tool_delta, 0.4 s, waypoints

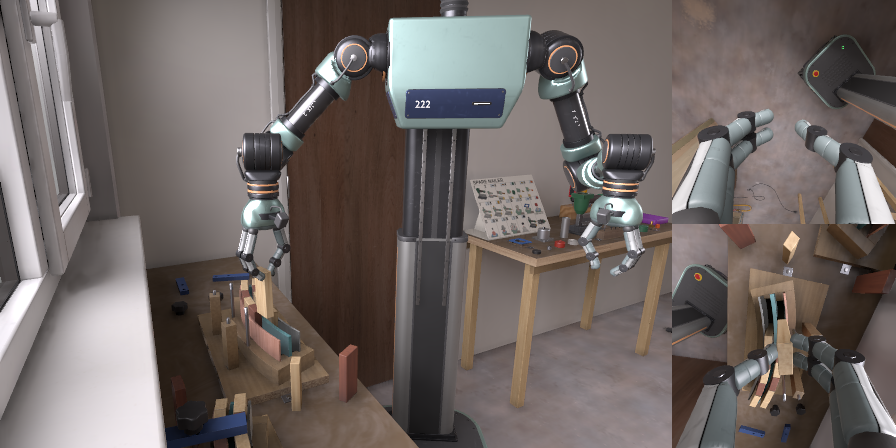R -144 295 788, -2 100 -2, -77 -3 -63, 11, tips 0 -14 145, 12 15 146, -12 15 146. L 565 302 826, 0 100 0, -61 -1 80, 23, tips 0 21 145, 12 -19 146, -12 -19 146. Base. Camera 1320, 0 25 97, 100 1 0

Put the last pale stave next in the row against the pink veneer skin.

R493500504500499506489t500515493i500488496m500487495 L500499500500500500501t500501500i500500500m500500500 B500500500
